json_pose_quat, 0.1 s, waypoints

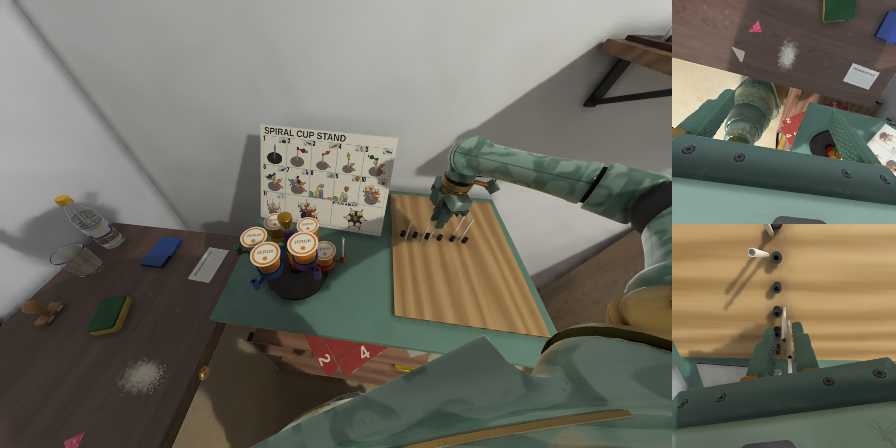R 425 -457 103, 0 0 -100, -97 25 0, 20. L 361 386 347, 0 0 -100, 89 -45 0, 110. Base. Camera 124 -28 577, 62 -24 -75, -36 -93 0
{"right": {"position": [0.425, -0.457, 0.103], "rotation": [0.000, 0.612, -0.791, 0.002], "gripper": 0.020}, "left": {"position": [0.361, 0.386, 0.347], "rotation": [0.002, 0.853, 0.522, 0.000], "gripper": 0.110}, "base": [0.000, 0.000, 0.000]}

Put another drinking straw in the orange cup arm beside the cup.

{"right": {"position": [0.426, -0.457, 0.103], "rotation": [-0.003, 0.616, -0.788, 0.002]}, "left": {"rotation": [-0.001, 0.854, 0.521, 0.000]}}
